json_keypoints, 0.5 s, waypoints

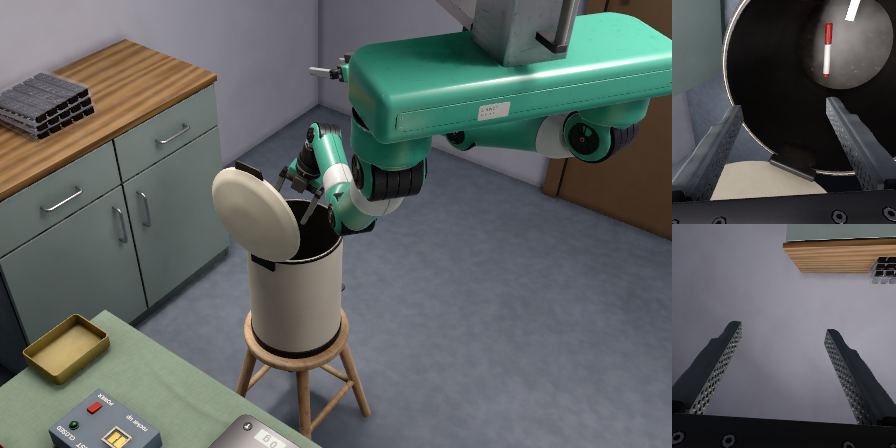R 692 72 1100, 90 29 -32, -30 95 1, 80. L 474 244 848, 21 31 -93, -59 -72 -37, 80. Base. Camera -887 601 1945, 73 -26 -63, -32 -95 2
{"right": {"points": [584.1, 37.7, 1138.1, 707.4, 24.7, 1099.1, 677.4, 119.9, 1100.1]}, "left": {"points": [449.0, 207.7, 959.5, 444.2, 208.3, 829.6, 503.0, 280.4, 866.2]}, "base": [0.0, 0.0, 0.000]}

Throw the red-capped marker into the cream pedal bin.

{"right": {"points": [584.2, 37.7, 1138.1, 707.5, 24.6, 1099.1, 677.5, 119.9, 1100.1]}, "left": {"points": [453.9, 204.6, 1003.2, 448.6, 207.4, 873.4, 507.0, 279.3, 911.1]}, "base": [0.0, -0.1, 0.000]}
